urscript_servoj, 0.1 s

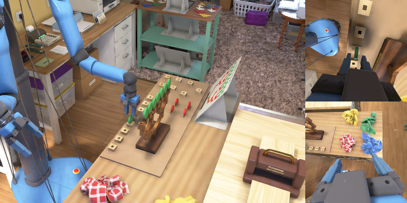R joints 55 0 130 39 -109 -50, 389 -428 344, 61 16 -78, 26 -97 0, 94. L joints -5 10 80 0 -90 95, 496 176 97, 0 0 -100, 100 0 0, 32. Torso joints 842. Base. Camera 1135 -1088 1204, -30 75 -59, 92 39 3
servoj([0.9604, -0.0048, 2.2717, 0.6766, -1.9106, -0.8712]) # right
rq_move(0) # right
servoj([-0.0912, 0.1757, 1.4018, 0.0050, -1.5778, 1.6579]) # left
rq_move(168) # left
set_torso([0.842])
set_base([0.000, 0.000, 0.0000])

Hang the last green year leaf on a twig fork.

servoj([-0.0961, 0.1876, 1.3226, -0.0026, -1.5152, 1.6629]) # left
set_base([0.000, 0.000, -0.0002])
